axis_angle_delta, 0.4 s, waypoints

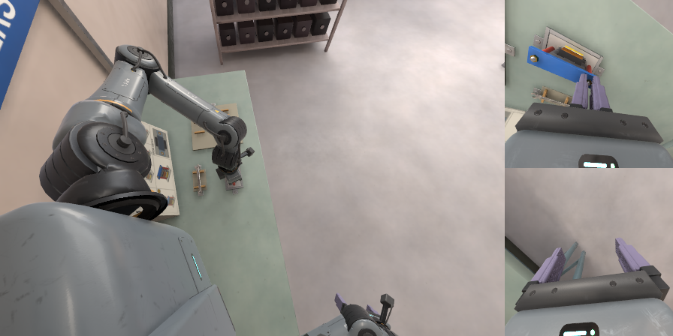R 398 -279 52, 18 15 -97, 68 -73 1, 94. L 230 303 95, -1 0 -100, -3 -100 0, 11. Base. Head 62 69. Camera 186 50 833, 17 32 -93, 88 -47 0

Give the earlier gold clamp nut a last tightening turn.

right position: 0.0 0.0 0.0
left position: 0.0 0.0 0.0; rotation: -0.01 -0.01 -1.00 37.4; gripper: 0.0
head: -0.1 0.0
